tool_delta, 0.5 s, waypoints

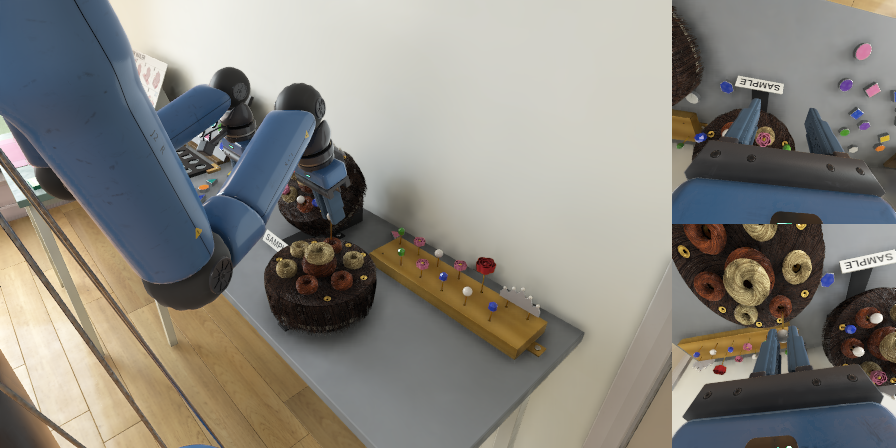R -15 446 729, 20 96 17, -64 0 77, 15. L -196 473 888, 5 100 4, -64 0 77, 63. Camera 620, -1 54 84, 100 2 0

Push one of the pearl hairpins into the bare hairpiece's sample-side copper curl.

R511498541500500500494 L500500500500500500500
